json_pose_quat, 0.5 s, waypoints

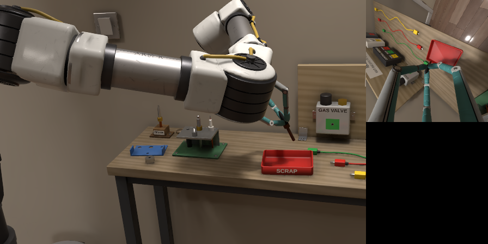R 627 -419 130, 35 -45 -82, -5 87 -49, 5, tips 0 -7 199, 8 5 199, -10 5 199. Base. Camera -429 -867 597, 75 55 -37, 55 -83 -10
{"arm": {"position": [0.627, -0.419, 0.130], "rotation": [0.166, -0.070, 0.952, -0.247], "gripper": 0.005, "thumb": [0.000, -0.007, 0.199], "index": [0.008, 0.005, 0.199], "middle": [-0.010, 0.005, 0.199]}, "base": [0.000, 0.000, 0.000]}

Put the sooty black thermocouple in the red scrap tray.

{"arm": {"position": [0.628, -0.445, 0.109], "rotation": [0.168, -0.070, 0.952, -0.248], "gripper": 0.000, "thumb": [0.000, -0.002, 0.197], "index": [0.001, 0.003, 0.196], "middle": [0.000, 0.000, 0.195]}}
